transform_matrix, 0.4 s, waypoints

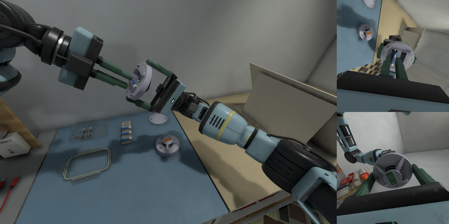R 543 74 318, -32 73 61, 25 -55 79, 99. L 531 111 329, 28 -76 -59, 21 -55 80, 15. Base. Camera 212 0 473, 79 0 -61, 0 -100 0
right matrix: -0.913 0.254 -0.320 0.543 -0.408 -0.552 0.727 0.074 0.008 0.794 0.608 0.318; gripper: 0.099
left matrix: 0.937 0.214 0.277 0.531 0.350 -0.554 -0.756 0.111 -0.008 0.805 -0.593 0.329; gripper: 0.015
base: 0.000 0.000 0.000

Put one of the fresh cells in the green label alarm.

right matrix: -0.913 0.254 -0.320 0.543 -0.409 -0.553 0.726 0.075 0.007 0.794 0.608 0.318; gripper: 0.089
left matrix: 0.935 0.215 0.281 0.540 0.354 -0.553 -0.755 0.135 -0.007 0.805 -0.593 0.343; gripper: 0.018
